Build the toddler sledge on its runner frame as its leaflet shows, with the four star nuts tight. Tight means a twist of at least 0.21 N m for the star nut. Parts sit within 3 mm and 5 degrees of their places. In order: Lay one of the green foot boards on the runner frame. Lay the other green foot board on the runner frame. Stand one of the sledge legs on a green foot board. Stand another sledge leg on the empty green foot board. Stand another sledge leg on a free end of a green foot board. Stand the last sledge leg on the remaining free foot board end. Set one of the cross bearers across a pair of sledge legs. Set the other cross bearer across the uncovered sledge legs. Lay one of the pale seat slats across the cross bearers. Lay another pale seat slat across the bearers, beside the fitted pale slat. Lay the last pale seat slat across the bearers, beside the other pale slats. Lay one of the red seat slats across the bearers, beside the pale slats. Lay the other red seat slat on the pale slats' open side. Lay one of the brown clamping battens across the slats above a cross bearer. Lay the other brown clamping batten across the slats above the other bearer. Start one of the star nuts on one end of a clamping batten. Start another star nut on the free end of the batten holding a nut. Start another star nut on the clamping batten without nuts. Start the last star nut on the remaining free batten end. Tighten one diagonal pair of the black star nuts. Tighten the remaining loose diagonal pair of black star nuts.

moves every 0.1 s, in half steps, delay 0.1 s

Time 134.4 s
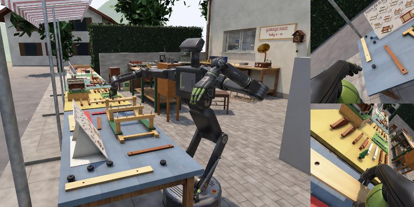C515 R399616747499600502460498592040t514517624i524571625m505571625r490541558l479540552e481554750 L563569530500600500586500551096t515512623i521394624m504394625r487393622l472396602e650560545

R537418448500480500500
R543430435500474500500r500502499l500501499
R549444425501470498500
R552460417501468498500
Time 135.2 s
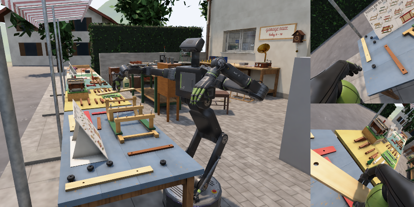C515 R417592718499600502429498570040t514517624i524571625m507571625r490543556l478542551e487552757 L563570530500600500586500551096t515512623i521394624m504394625r487393622l472396602e650560545

R558498409498464499500
R557498410498466499500
R557498410498466499500e481486478 Le501500498
R557498410500464500500
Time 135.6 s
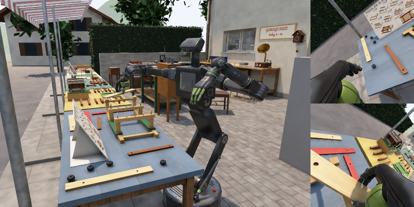C515 R429592698498600501413498549040t514517624i524571625m507571625r490543556l478542551e485551755 L563570530500600500586500551096t515512623i521394624m504394625r487393622l472396602e650560545

R557496410500464500500t506544484
R557498410499466497500
R555498412498466499500
R555498412498466499500
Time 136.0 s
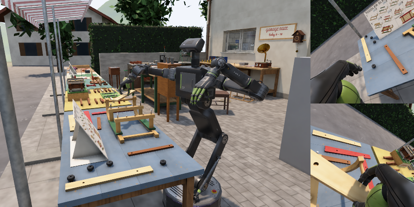C515 R441592679499600501403498524040t514517624i524571625m507571625r490543556l478542551e480548748 L563570530500600500586500551096t515512623i521394624m504394625r487393622l472396602e650560545

R555496412500466500500e469480446
R555498412500464500500
R555496412498464499500
R555496412498466499500
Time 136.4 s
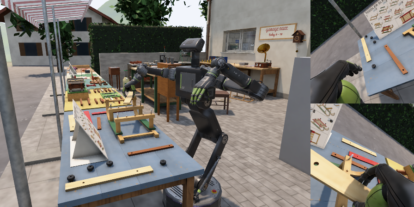C515 R453592659498600501400498498040t514517624i524571625m507571625r490543556l478542551e473545737 L563570530500600500586500551096t515512623i521394624m504394625r487393622l472396602e650560545

R556498415500466500500
R552510421500468500500e479490434
R544520429498472499500e484498437
R531534449498480499500e489508452
